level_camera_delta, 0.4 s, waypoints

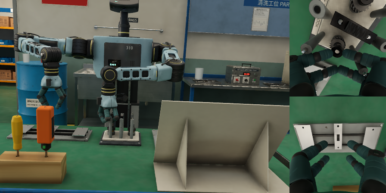R -397 289 1160, 0 100 0, 100 0 3, 39, tips 18 -28 131, 19 27 131, -19 27 131, -19 -27 131. L -145 355 1123, 0 100 0, 46 0 -89, 15, tips 19 15 108, 19 -16 107, -19 -6 108, -19 7 108. Base. Camera 415, 1 19 98, 100 -5 0

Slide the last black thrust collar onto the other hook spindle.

R501500500500499500501t500500500i500501500m500501500r500500500 L501495500500500500497t500499500i500501500m500503499r500497499 B500500500
